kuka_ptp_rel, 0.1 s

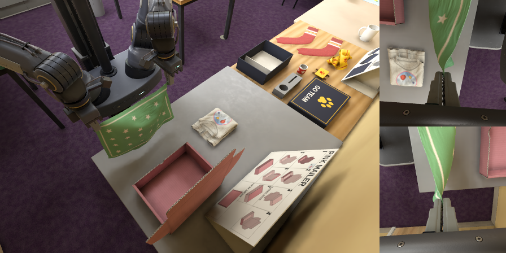R joints 40 15 60 96 -32 84 -65, 410 -235 291, 0 0 -100, 100 0 0, 2. L joints -27 22 7 91 -23 82 -50, 412 74 291, 0 7 -100, -100 1 0, 1. Torso joints 505. Base. Camera 867 -265 832, -39 39 -83, 68 73 2

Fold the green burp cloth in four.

R: PTP_REL {A1 1.29, A2 -1.43, A3 0.05, A4 1.50, A5 1.03, A6 -1.16, A7 -0.93}
R: GRIP(0.0)
L: PTP_REL {A1 -0.65, A2 -0.26, A3 -0.03, A4 1.28, A5 -0.59, A6 0.00, A7 1.24}
L: GRIP(0.4)
